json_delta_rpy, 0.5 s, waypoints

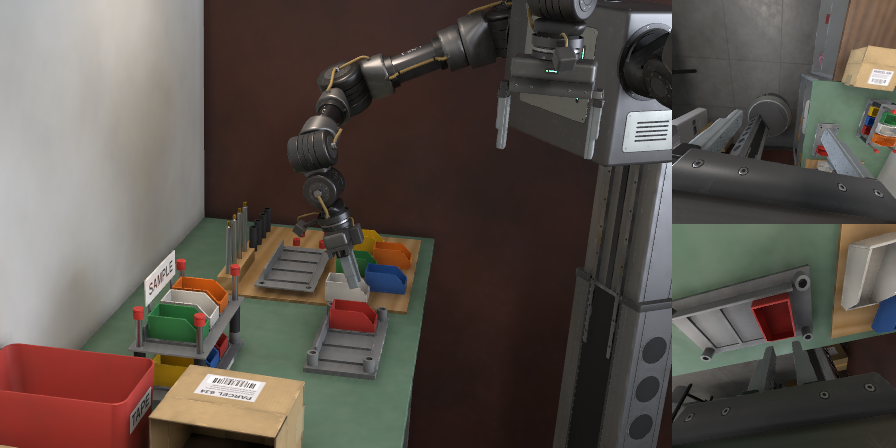R 434 -192 117, -30 18 -94, -51 -86 0, 24. L 401 371 545, 0 0 -100, 76 -65 0, 110. Base. Camera 1140 1410 840, -36 -87 -33, -93 37 4

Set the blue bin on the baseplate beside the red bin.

{"right": {"position": {"x": -138.2, "y": -152.5, "z": -27.4}, "rotation": {"roll": -8.7, "pitch": -13.9, "yaw": 0.9}}, "left": {"position": {"x": -0.4, "y": -1.0, "z": 0.5}, "rotation": {"roll": 0.1, "pitch": 0.0, "yaw": 0.0}}}
